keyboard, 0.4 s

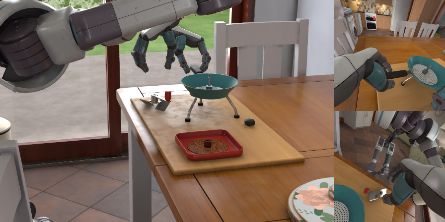R -32 465 1735, 1 100 0, -96 1 -29, 56, tips 22 20 153, 34 97 155, 9 96 154. L 97 504 1847, 14 79 -60, -97 0 -24, 30, tips 21 -33 153, 30 -83 155, 6 -83 154. Camera 1406, 0 34 94, 100 -1 0

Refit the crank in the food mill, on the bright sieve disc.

R> a4 f56 w1 L> x1
